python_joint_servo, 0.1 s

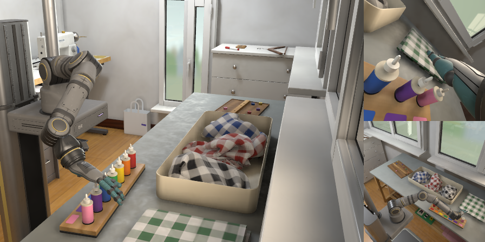R joints 27 74 -53 67 112 55 -94, 480 -451 63, 16 -6 -98, 94 -28 17, 25, tips 47 87 63, 23 120 82, 3 129 85. Torso joints 553. Base. Camera 929 -1208 580, -27 91 -32, 96 30 2
arm.servo_j([0.479, 1.293, -0.919, 1.169, 1.951, 0.957, -1.641])
arm.gripper.move(0.025)
arm.move_thumb(0.047, 0.087, 0.063)
arm.move_index(0.023, 0.120, 0.082)
arm.move_middle(0.003, 0.129, 0.085)
torso.move(0.553)
base.move(0.000, 0.000, 0.000)

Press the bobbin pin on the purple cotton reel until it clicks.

arm.servo_j([0.472, 1.309, -0.879, 1.216, 1.989, 0.970, -1.747])
arm.move_thumb(0.047, 0.087, 0.062)
arm.move_index(0.022, 0.120, 0.082)
arm.move_middle(0.003, 0.128, 0.086)
